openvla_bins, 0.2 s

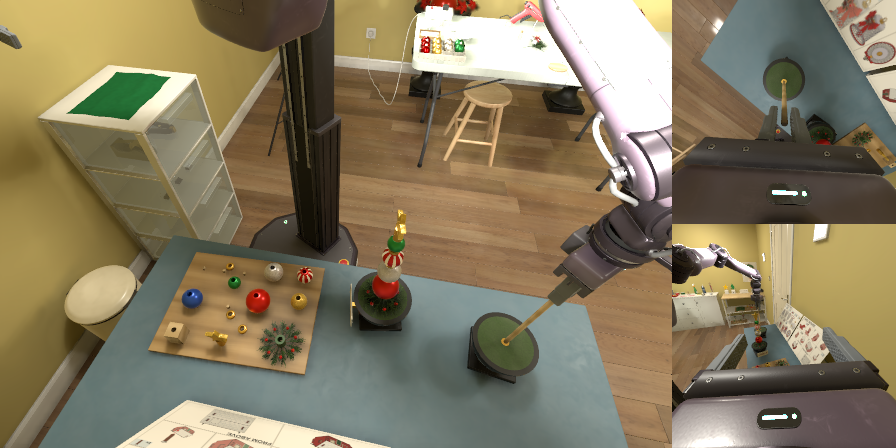R -532 -249 472, 86 44 -26, -50 60 -62, 110. L 356 107 514, -1 63 77, -87 38 -32, 18. Base. Camera 765, 1 -63 -78

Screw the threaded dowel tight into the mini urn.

128 128 128 128 128 128 255 128 128 128 129 75 63 42 128 128 128
